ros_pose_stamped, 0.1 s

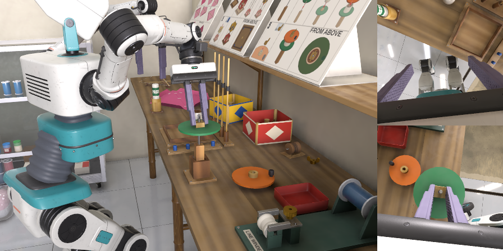R 186 -479 181, -23 -36 -90, -85 53 0, 25. L 369 -48 236, 0 0 -100, 0 -100 0, 128. Base. Camera -512 -1134 514, 66 67 -34, 70 -71 -2
right_pose: {position: {x: 0.1862, y: -0.4789, z: 0.1807}, orientation: {x: 0.476, y: -0.852, z: 0.105, w: 0.191}}
right_gripper: {position: 0.0250}
left_pose: {position: {x: 0.3694, y: -0.0479, z: 0.2364}, orientation: {x: 1.000, y: 0.000, z: 0.000, w: 0.000}}
left_gripper: {position: 0.1280}
base: {forward: 0.0000, left: 0.0000, turn_left: 0.000}

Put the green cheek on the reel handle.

right_pose: {position: {x: 0.1863, y: -0.4791, z: 0.1574}, orientation: {x: 0.476, y: -0.852, z: 0.106, w: 0.190}}
right_gripper: {position: 0.0000}
left_pose: {position: {x: 0.3692, y: -0.0479, z: 0.2365}, orientation: {x: 1.000, y: 0.000, z: 0.000, w: 0.000}}
base: {forward: -0.0001, left: 0.0000, turn_left: 0.000}
